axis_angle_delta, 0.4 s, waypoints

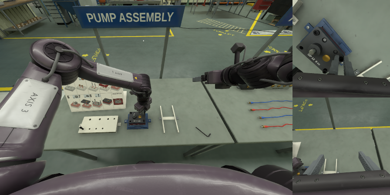R 478 -298 367, 70 6 -71, 8 -100 0, 92. L 475 0 83, 0 0 -100, 70 -71 0, 12. Base. Camera 133 -5 674, 62 -2 -78, -4 -100 0

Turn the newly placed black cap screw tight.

right position: 0.0 0.0 0.0
left position: -0.2 0.0 0.1; rotation: 0.00 0.00 -1.00 51.5; gripper: 0.0
base: 0.0 0.0 0.0
